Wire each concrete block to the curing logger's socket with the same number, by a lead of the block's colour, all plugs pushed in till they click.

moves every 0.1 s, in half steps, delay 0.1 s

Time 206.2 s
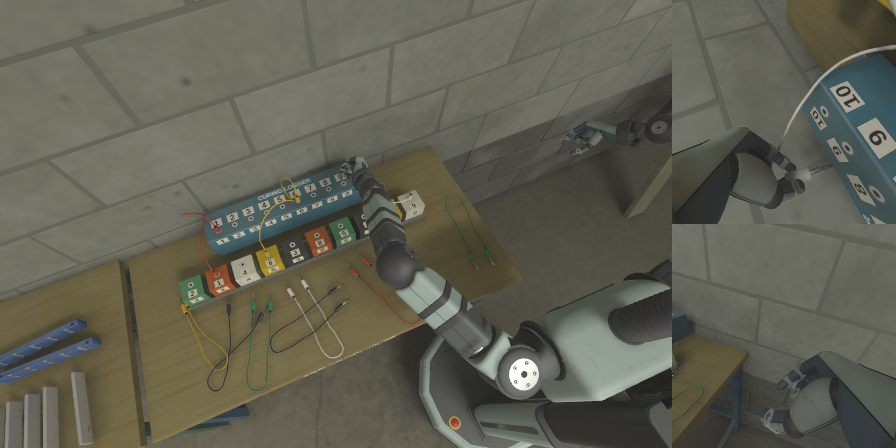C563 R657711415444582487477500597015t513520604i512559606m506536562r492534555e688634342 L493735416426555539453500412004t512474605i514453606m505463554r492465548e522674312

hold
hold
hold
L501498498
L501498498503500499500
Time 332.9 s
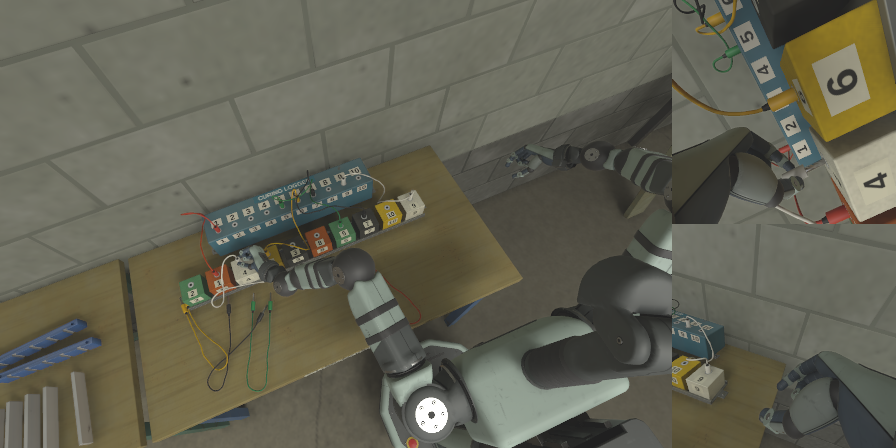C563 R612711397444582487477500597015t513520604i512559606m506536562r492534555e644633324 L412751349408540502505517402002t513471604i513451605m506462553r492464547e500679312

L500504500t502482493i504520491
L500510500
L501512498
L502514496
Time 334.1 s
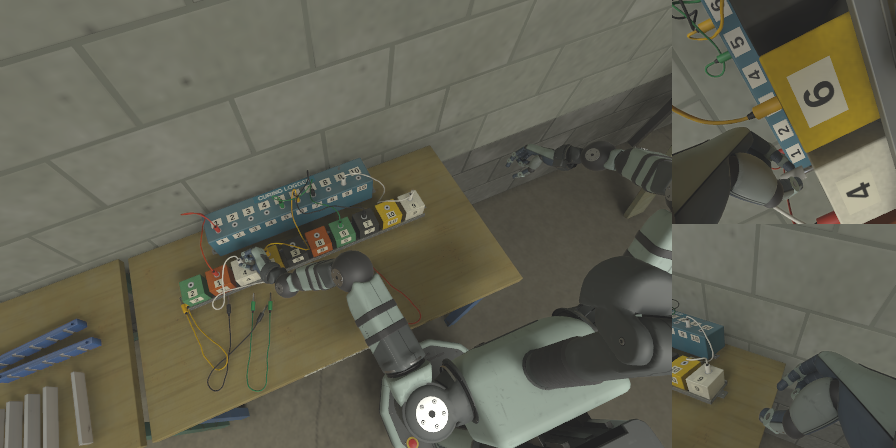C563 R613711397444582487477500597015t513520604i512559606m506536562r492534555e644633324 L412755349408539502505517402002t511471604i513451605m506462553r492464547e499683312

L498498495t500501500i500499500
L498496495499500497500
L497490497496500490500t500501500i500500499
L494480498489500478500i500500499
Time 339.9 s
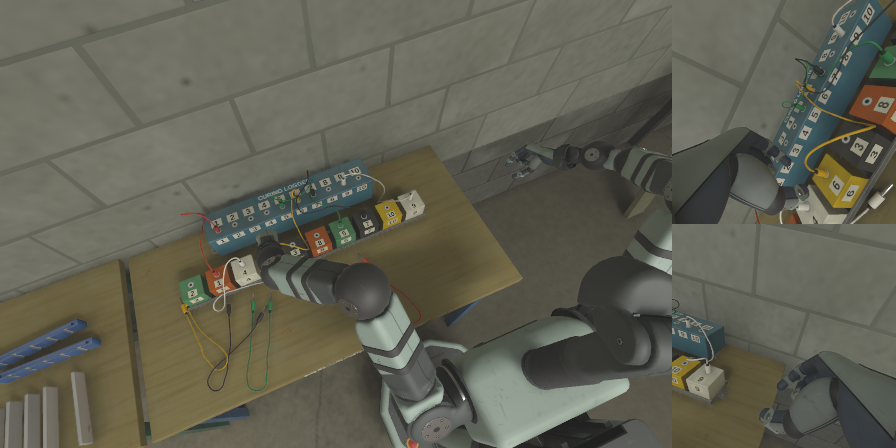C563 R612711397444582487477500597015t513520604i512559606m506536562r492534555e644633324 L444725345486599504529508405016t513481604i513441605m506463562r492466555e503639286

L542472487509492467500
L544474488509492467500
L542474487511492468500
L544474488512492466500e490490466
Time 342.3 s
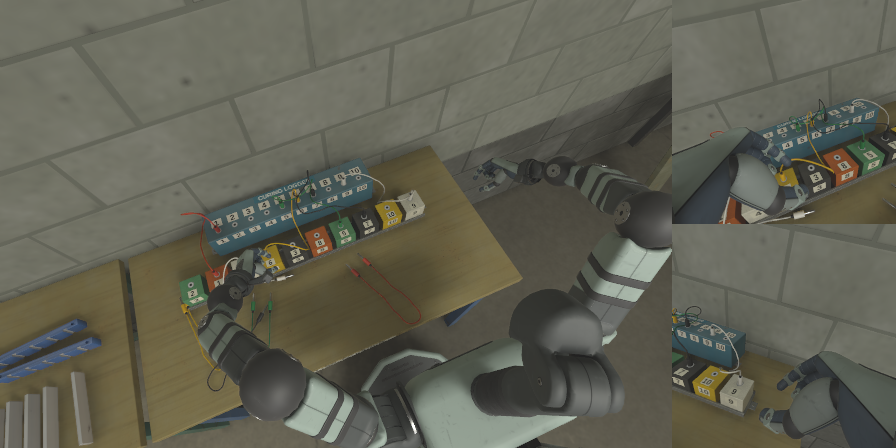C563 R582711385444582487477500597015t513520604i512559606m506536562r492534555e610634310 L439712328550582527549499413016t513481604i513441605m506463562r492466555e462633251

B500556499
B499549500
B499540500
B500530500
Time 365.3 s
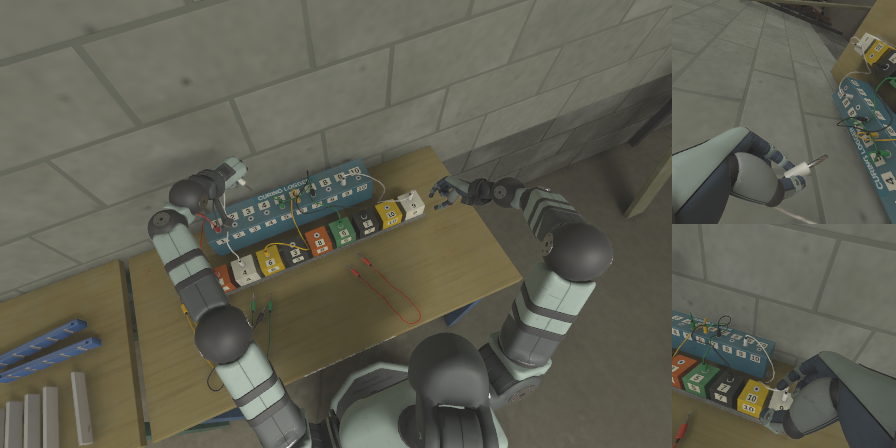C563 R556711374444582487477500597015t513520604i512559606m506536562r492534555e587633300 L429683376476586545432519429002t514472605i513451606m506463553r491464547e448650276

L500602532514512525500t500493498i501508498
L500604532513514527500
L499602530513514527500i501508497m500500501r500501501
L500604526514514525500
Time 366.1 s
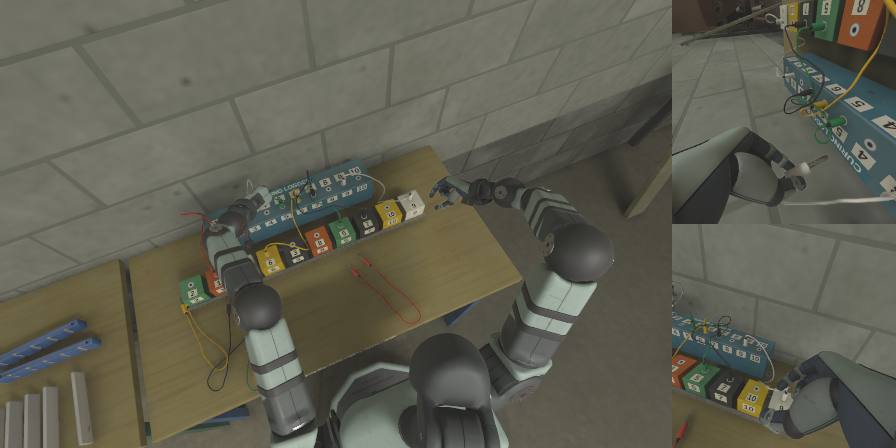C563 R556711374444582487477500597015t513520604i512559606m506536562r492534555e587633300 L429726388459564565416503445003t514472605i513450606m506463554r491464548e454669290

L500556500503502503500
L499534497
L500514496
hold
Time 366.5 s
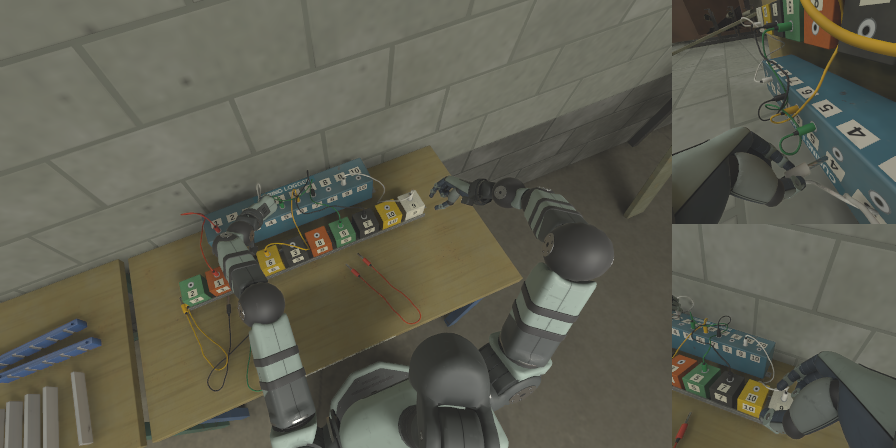C563 R556711374444582487477500597015t513520604i512559606m506536562r492534555e587633300 L429737389459562567415501447003t514472605i513450606m506463554r491464548e453674292

hold
hold
L499502497498500504500
L498506499498500506500
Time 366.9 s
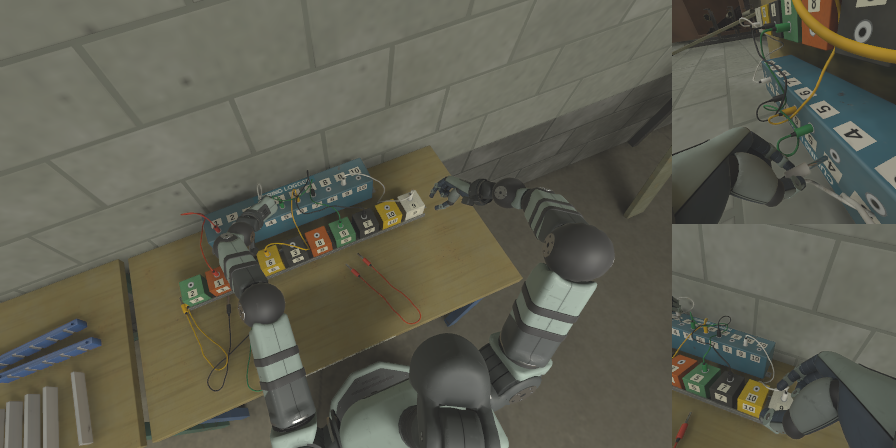C563 R556711374444582487477500597015t513520604i512559606m506536562r492534555e587633300 L429737389458562567415500447003t514472605i513450606m506463554r491464548e454674292

L500510500
L501512498
L500510496
L500506496
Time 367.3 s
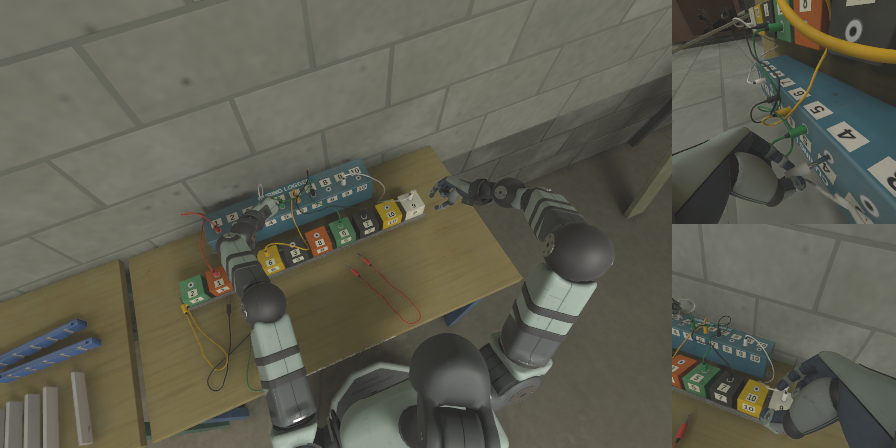C563 R556711374444582487477500597015t513520604i512559606m506536562r492534555e587633300 L429740389457562566415498447003t514472605i513450606m506463554r491464548e454675292

hold
L499500497
hold
hold
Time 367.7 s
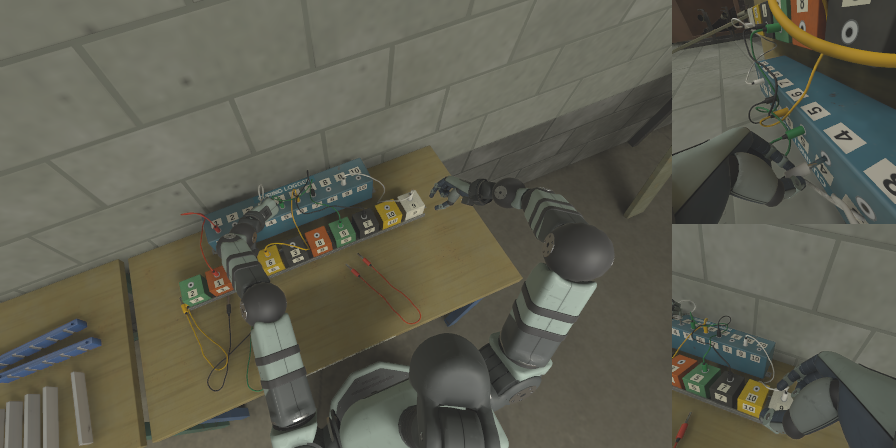C563 R556711374444582487477500597015t513520604i512559606m506536562r492534555e587633300 L429740389457561566415498447003t514472605i513450606m506463554r491464548e454676293

L500500496t499491497i501509497
L500504496502500501500i501510497
L502508496t500490497i502510497m500500499r500499499
L500514496
L500516496i502511497
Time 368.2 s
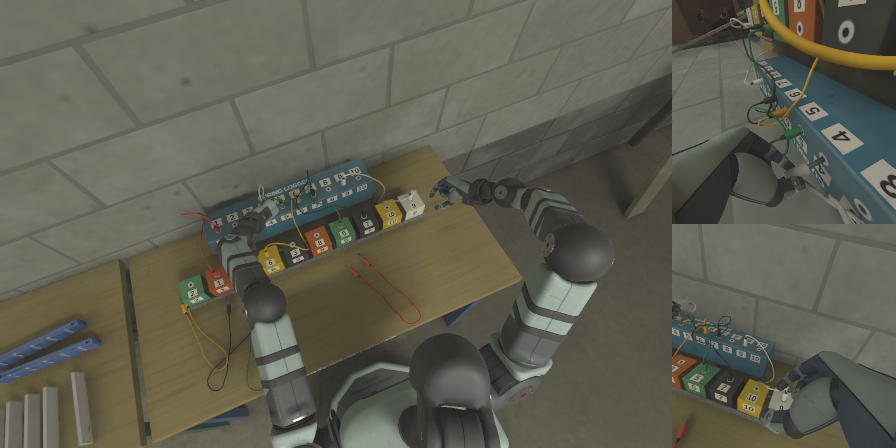C563 R556711374444582487477500597015t513520604i512559606m506536562r492534555e587633300 L429742389457561567415498447003t514472604i513450606m506463554r491464548e454677293

L500518496
L500520496t501489496i502513495
L497518497t501487495i502515494
L497512497t502485494i503517493
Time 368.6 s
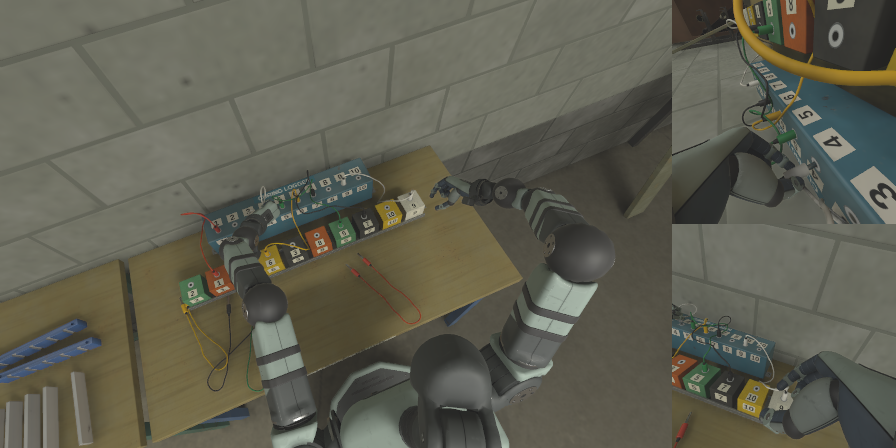C563 R556711374444582487477500597015t513520604i512559606m506536562r492534555e587633300 L429744389457560567415499447003t513472604i513451606m506463553r491464547e453679293

Lt503482494i503518493
Lt503481493i503520492
Lt504480492i504521491
L498508495t503485495i503516494
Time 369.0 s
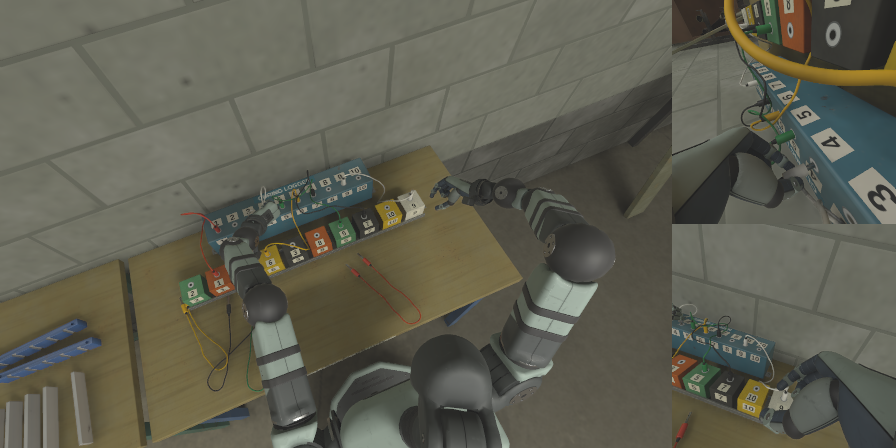C563 R556711374444582487477500597015t513520604i512559606m506536562r492534555e587634301 L429744389457560567415499447002t513471604i516451606m506463553r491464547e453679293

L496504494t500495499i499507498
L498500495t499501500i499500500
L498498495i498499500
L497494497t500501500
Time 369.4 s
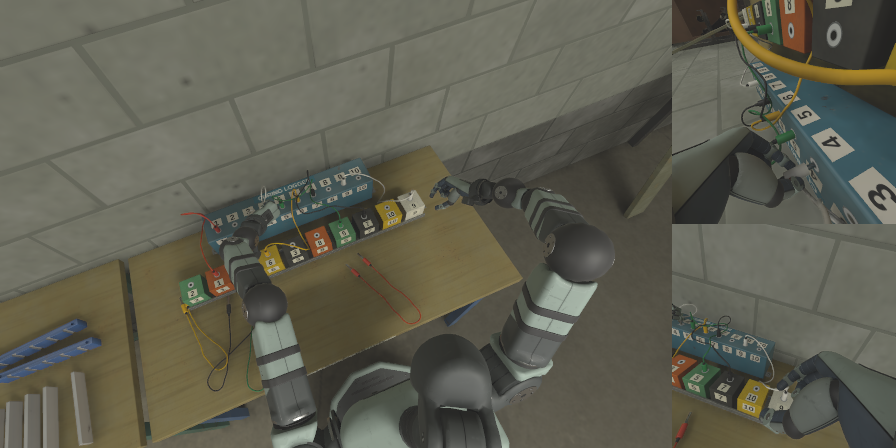C563 R556711374444582487477500597015t513520604i512559606m506536562r492534555e587634301 L429744389457561567415499447004t512473604i514449606m506463553r491464547e453678293

L497478501497500497500i499499499
L496462505494500493500t500497499i501507498m499501509r500503508
L498470504496500494500t500491498i502512497m499501507r500503507
Lt501489497i502513496m500500503r500501503
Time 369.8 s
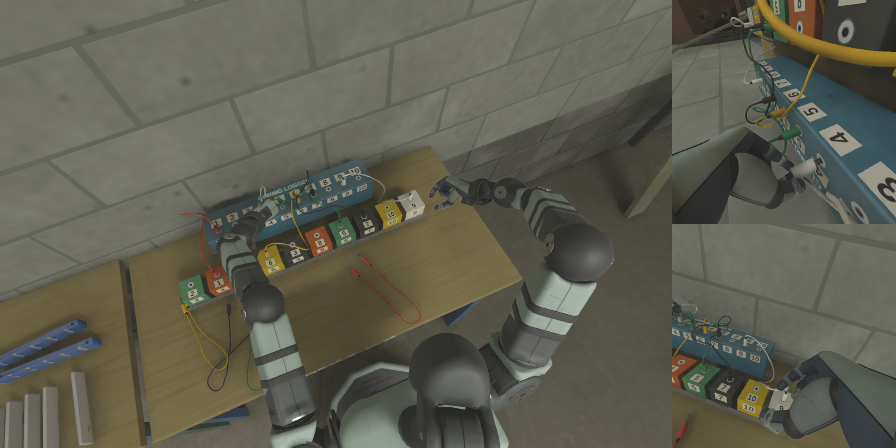C563 R556711374444582487477500597015t513520604i512559606m506536562r492534555e587633300 L428740390459564565415499447002t513472604i513451605m505464557r492465550e452677292

Lt501490497i502511496m500500497r500500498
Lt501493498i501507497m500500497
L500502496t501494498m500500497r500500498
Lr500500498
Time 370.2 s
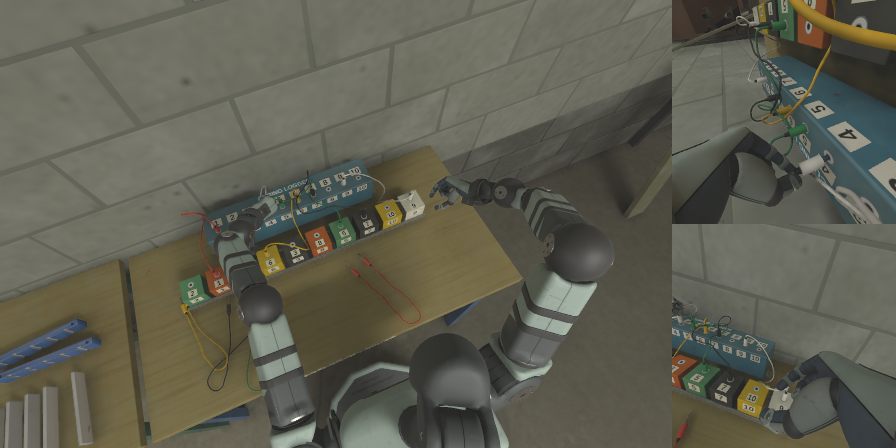C563 R556711374444582487477500597015t513520604i512559606m506536562r492534555e587633300 L428740390459564565415500447000t512469603i514456604m505463555r492466550e452677292

Lm500500498r500499498
L500502496t501492497i501509497m500500498r500499498
L500512496t502489497i502511496
L500522496t502488496i502513495m500499498r500499499
L499532493t503486495i503515493r500499499
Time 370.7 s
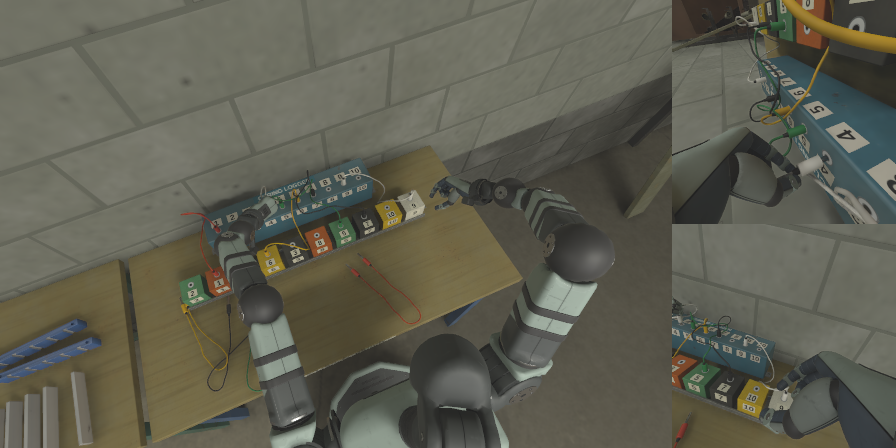C563 R556711374444582487477500597015t513520604i512559606m506536562r492534555e587633300 L428740390459563566415500447000t511467603i514457604m505463554r492465548e452678293

L499540491t503484494i503517492
L498550488t504484493i503518491
L499558487
L499560487t505484493
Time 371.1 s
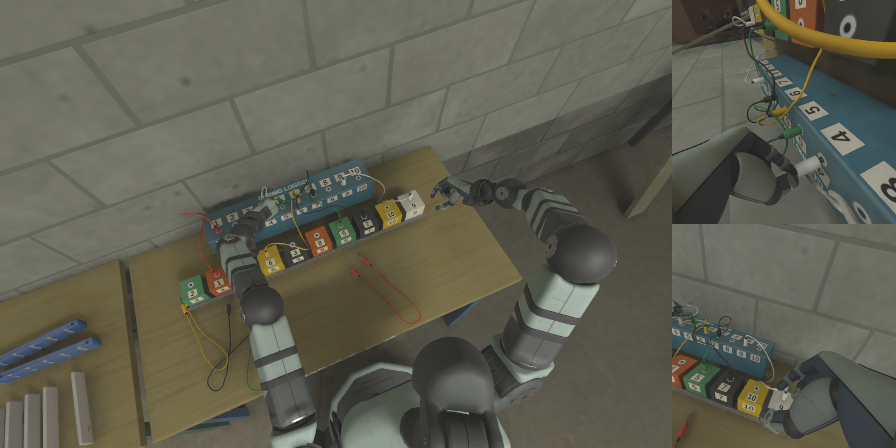C563 R556711374444582487477500597015t513520604i512559606m506536562r492534555e587634301 L428744391459562567415501447000t510465602i514457605m505462553r491464547e451681293

L500552485
L501554483
L500552485
L501538487
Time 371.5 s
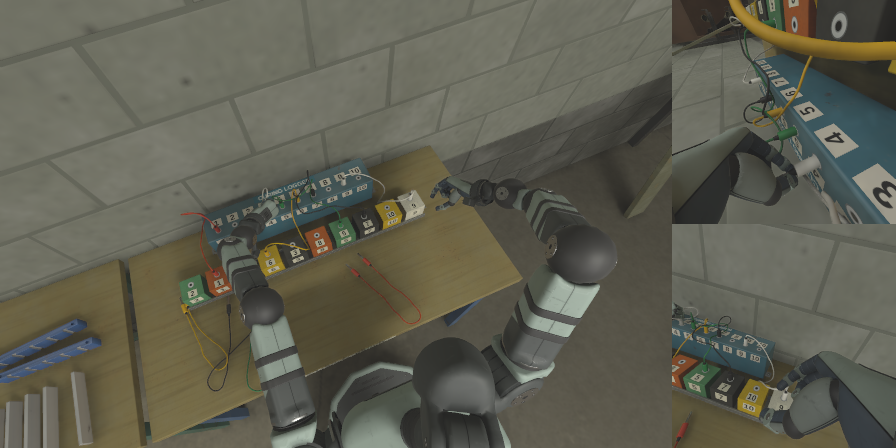C563 R556711373444582487477500597015t513520604i512559606m506536562r492534555e587634301 L428744391459560568415501447000t509465602i514457605m505462553r491464547e451682293

L501522492
L500508494
L500496494
L501494492
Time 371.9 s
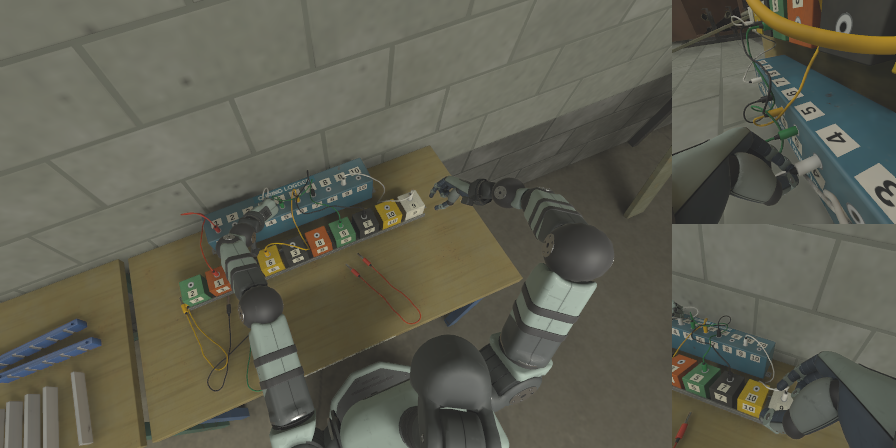C563 R556711374444582487477500597015t513520604i512559606m506536562r492534555e587634301 L428743391459564565415500447000t511465602i515457605m505462553r491464547e451681293

hold
hold
L503496493
Lt502492497i501510495m500500502r500501501
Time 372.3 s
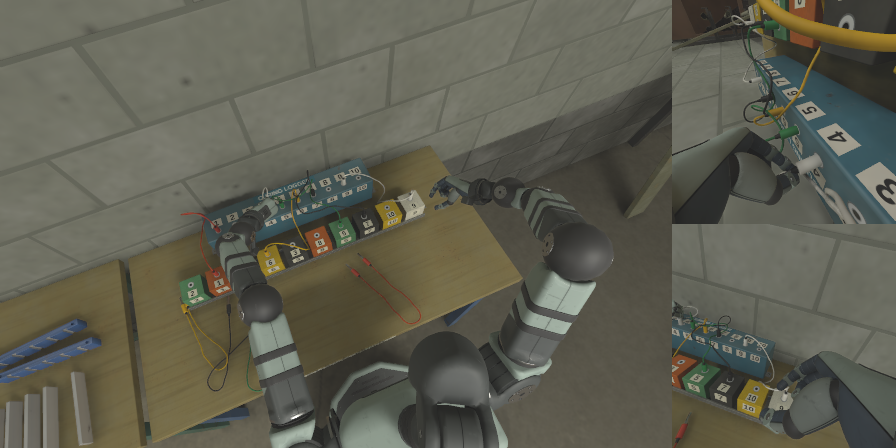C563 R556711374444582487477500597015t513520604i512559606m506536562r492534555e587633300 L428743391459564565415500447000t512465603i515458605m505462553r491464547e451680293

Lt501505501i499495500m500501506r500502505
Lt501514502i498485501r500502506
Lt501515502i498484501
L502496494t501513501i498485500m500500502r500500504
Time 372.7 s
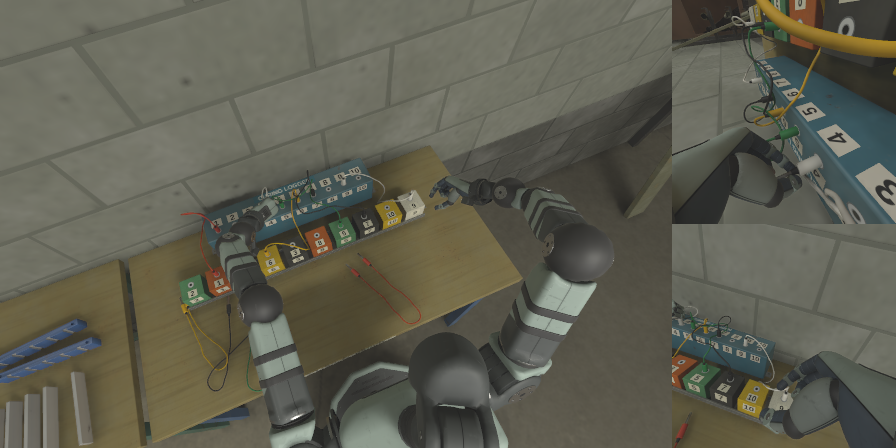C563 R556711374444582487477500597015t513520604i512559606m506536562r492534555e587633300 L428743390459564565415500447011t513477604i513444605m505463559r492466553e451679293

L502490490t500506500i499494500m500500502r500500503
L505480483t500502500i500499500
L505470472m500500502
L505466466501498498500m500500502
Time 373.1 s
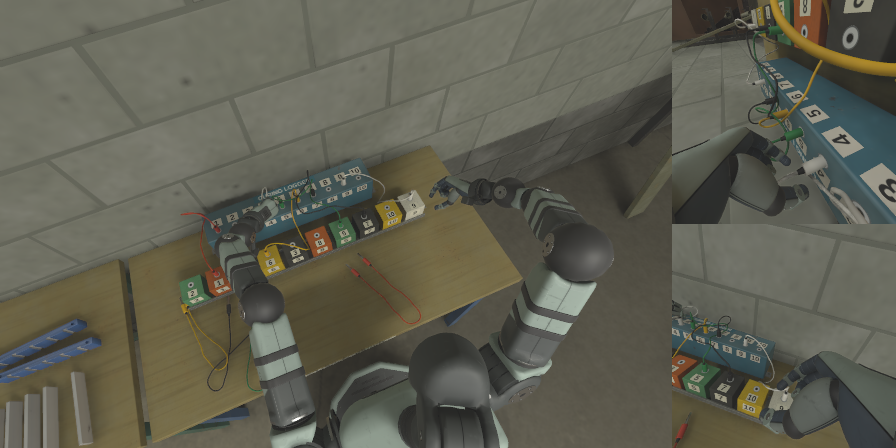C563 R556711374444582487477500597015t513520604i512559606m506536562r492534555e587633300 L429739387459564565415500447016t513481604i513440605m505464560r492466556e454674292

L501466461497492490500t500499500
L500468459495486481500
L495470459493482475500m500500501
L493472458492480473500
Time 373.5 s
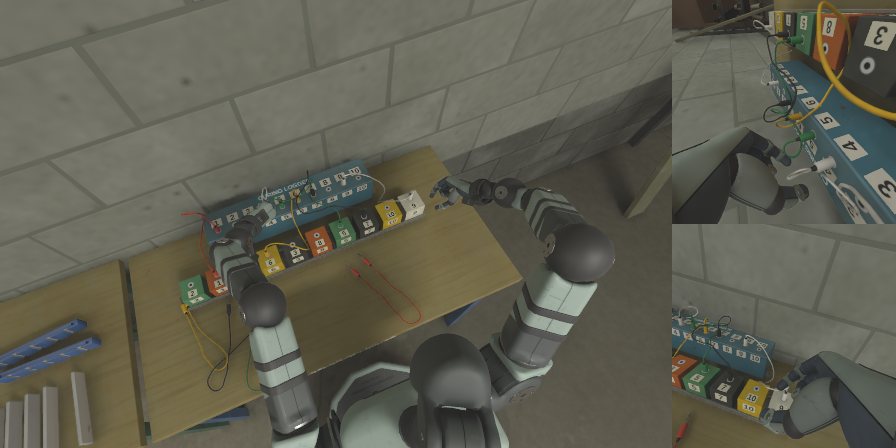C563 R556711374444582487477500597015t513520604i512559606m506536562r492534555e587633300 L429733379461570559421508439015t513480604i513441605m505464562r492466556e456664288

L492474456492478471500
L492476456493478469500
L490476455493476469500
L490478455492478471500
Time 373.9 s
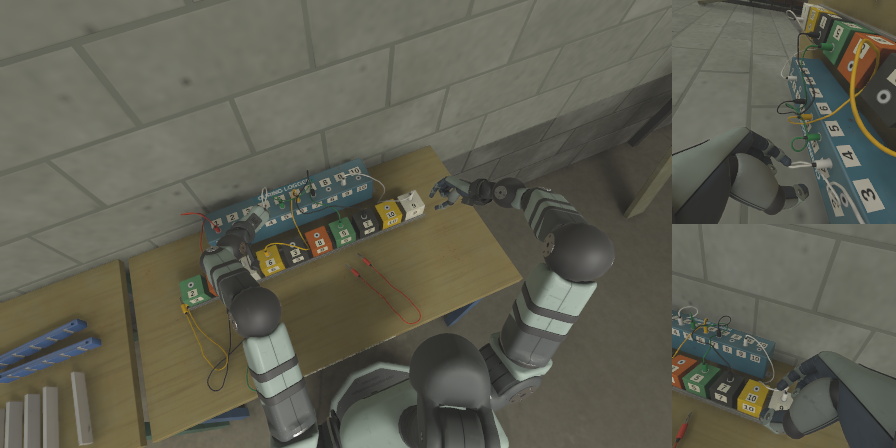C563 R556711374444582487477500597015t513520604i512559606m506536562r492534555e587633300 L428728370469581549435520426015t513480604i513441605m505464562r492466556e455655283

L488478454492478471500
L488478456492478471500
L488480456492478471500
L487482453492478471500
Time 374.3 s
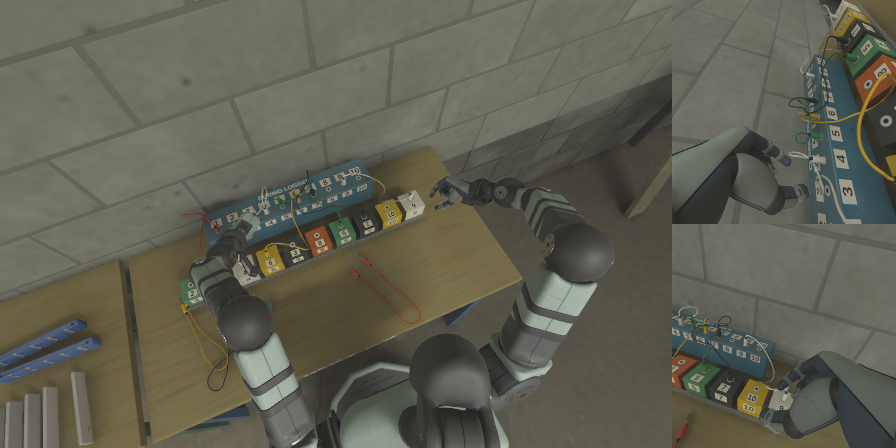C563 R556711374444582487477500597015t513520604i512559606m506536562r492534555e587633300 L426724361479589540453527416015t513480604i513441605m505464562r492466556e453648277

L487482453492478471500
L487482453491478470500
L486482455492478471500
L484484455492476471500
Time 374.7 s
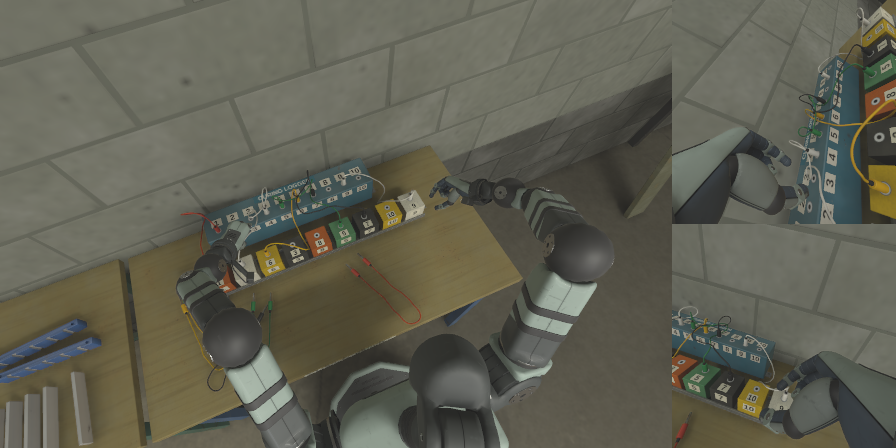C563 R556711374444582487477500597015t513520604i512559606m506536562r492534555e587633300 L423720351493594533474530408015t513480604i513441605m505464562r492466556e450643270

L484484455492478471500
L485484453493478469500
L485484453493478469500
L485486453492478471500
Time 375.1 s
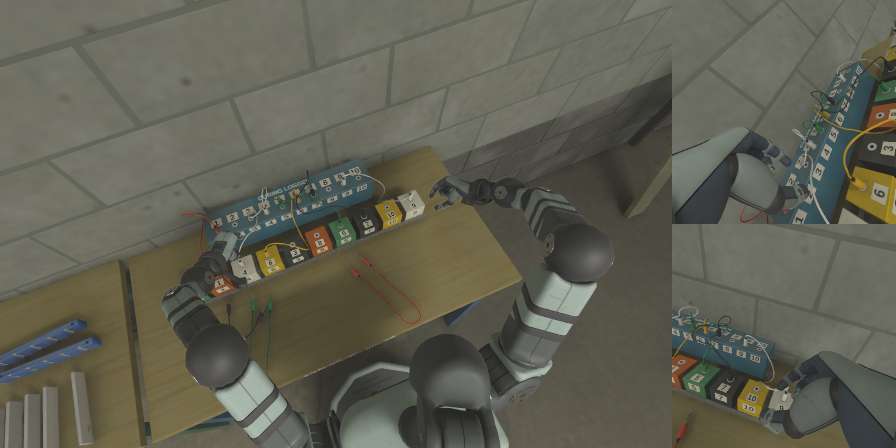C563 R556711374444582487477500597015t513520604i512559606m506536562r492534555e587634301 L420717342509595528497529404015t513480604i513441605m505464562r492466556e447639263

L485486453492478471500
L484486455492478471500
L484486455492478471500
L485488453491478470500
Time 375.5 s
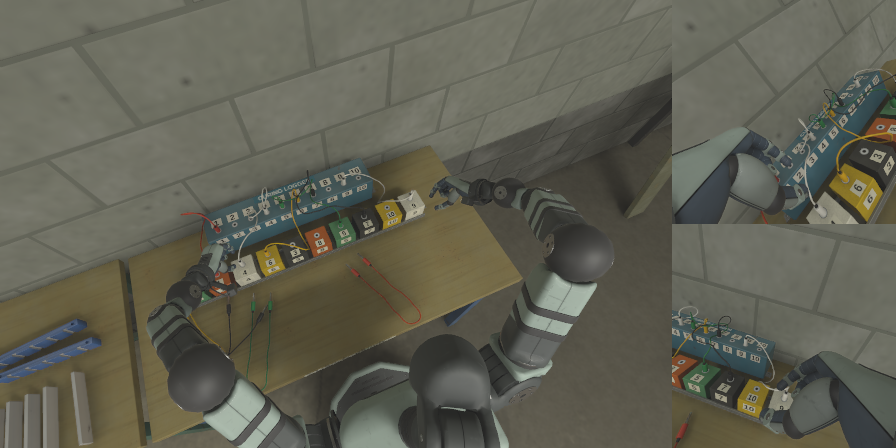C563 R556711374444582487477500597015t513520604i512559606m506536562r492534555e587634301 L418715332525593526519522404015t513480604i513441605m505464562r492466556e444636255

L485488453492478471500e490492472
L485490453492478471500
L485490457492478471500
L485492462492480473500
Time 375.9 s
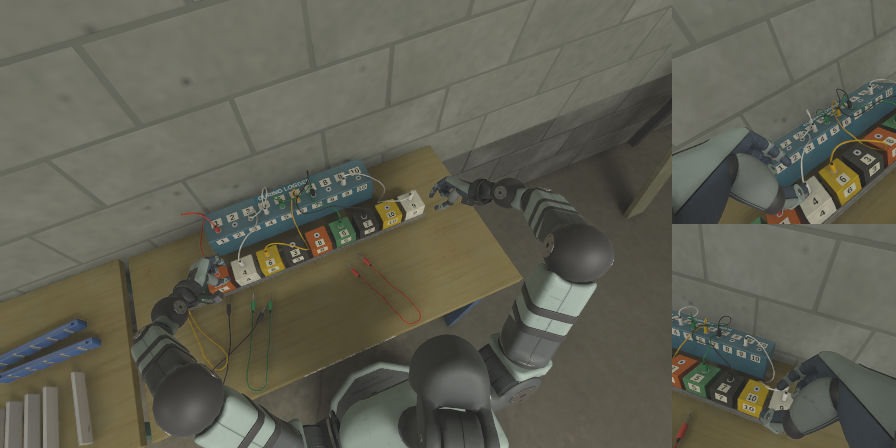C563 R556711374444582487477500597015t513520604i512559606m506536562r492534555e587634301 L415712323541588526538510408015t513480604i513441605m505464562r492466556e441634248

L489494469493482475500
L492496477495484481500
L496496488496490488500
hold
